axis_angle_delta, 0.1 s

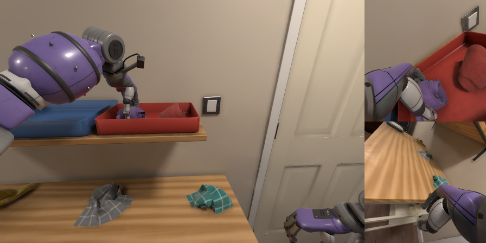R 441 -371 882, -1 0 -100, 58 82 0, 29, tips 15 25 124, 21 69 125, 4 69 125, -12 70 121. L 674 143 1216, -4 0 -100, -100 0 4, 77, tips 15 0 124, 21 -93 126, 3 -93 126, -13 -94 122. Base. Head -3 20. Camera 175 -5 1367, 94 -5 -34, -5 -100 0

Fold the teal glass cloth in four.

right position: 0.0 0.0 0.0; gripper: 2.9; thumb: 0.0 0.0 0.0; middle: 0.0 0.1 0.0
left position: 0.2 -0.1 0.0; rotation: 0.02 0.68 -0.73 0.1; gripper: 7.7; thumb: 0.0 0.0 0.0; index: 0.0 0.1 0.0; middle: 0.0 0.1 0.0; ring: 0.0 -0.1 0.0
